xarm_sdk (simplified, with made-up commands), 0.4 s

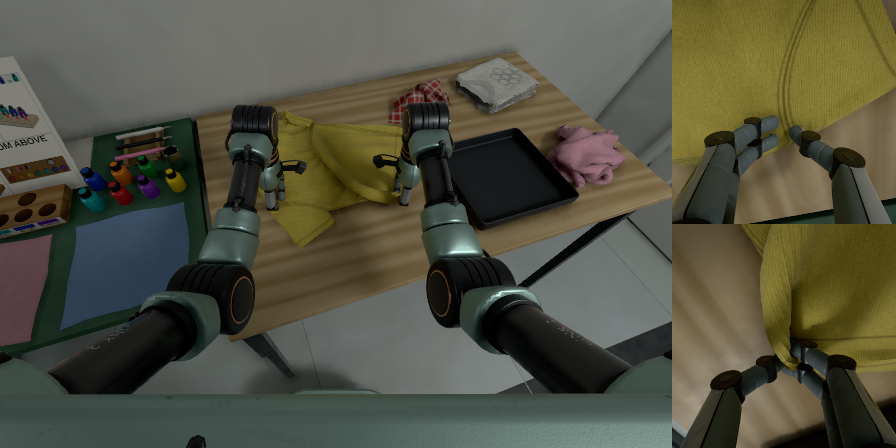R 601 -162 817, 0 2 -100, 99 -12 0, 0, tips 0 -3 142, 12 6 145, -12 3 144. L 591 146 818, 0 0 -100, -100 0 0, 10, tips 0 14 146, 12 -13 146, -12 -13 147. Base. Head 0 57. Camera 124 0 1449, 54 0 -84, 0 -100 0
right.set_servo_cartesian([600.6, -161.5, 817.1, 179.9, -1.0, 83.2])
right.set_gripper_position(0)
right.move_thumb(0.0, -3.3, 141.7)
right.move_index(11.5, 6.4, 144.8)
right.move_middle(-11.5, 2.8, 143.9)
left.set_servo_cartesian([591.1, 145.5, 818.5, -180.0, -0.1, -90.0])
left.set_gripper_position(69)
left.move_thumb(0.0, 14.1, 145.5)
left.move_index(11.5, -13.2, 146.1)
left.move_middle(-11.5, -13.1, 146.6)
base.move(0.0, 0.0, 0.0)
head.move(-0.1, 57.4)

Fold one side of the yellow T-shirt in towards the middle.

right.set_servo_cartesian([582.7, -172.1, 832.1, 180.1, -2.7, 84.4])
right.move_thumb(0.0, 14.3, 131.1)
right.move_index(11.5, -10.5, 136.5)
right.move_middle(-11.5, -10.6, 136.6)
left.set_servo_cartesian([580.6, 152.8, 817.2, -180.0, -0.1, -90.0])
left.set_gripper_position(68)
left.move_thumb(0.0, 14.1, 144.5)
left.move_index(11.5, -13.6, 146.2)
left.move_middle(-11.5, -12.7, 146.3)
